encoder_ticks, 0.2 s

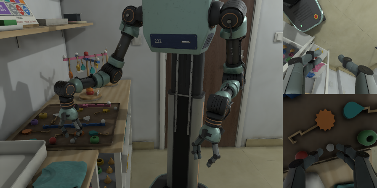R joints 8 21 86 21 -95 -107, 459 -372 864, -1 0 -100, -27 96 0, 33, tips 0 -26 145, 12 24 146, -12 25 146. L joints -25 4 117 10 -80 -118, 327 225 846, 20 -11 -97, 49 87 0, 42, tips 0 30 145, 12 -29 146, -12 -29 147. Torso joints 846. Base. Camera 1099 389 1390, -82 -47 -33, -49 87 -2
2143,2286,3023,2284,972,830,33,0,-26,145,12,24,146,-12,25,146,1767,2094,3378,2160,1133,706,42,0,30,145,12,-29,146,-12,-29,147,846,0,0,2048

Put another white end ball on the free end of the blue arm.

2141,2276,2999,2271,1000,823,33,0,-26,145,12,24,146,-12,25,146,1767,2093,3378,2160,1133,706,42,0,30,145,12,-29,146,-12,-29,147,846,0,0,2048
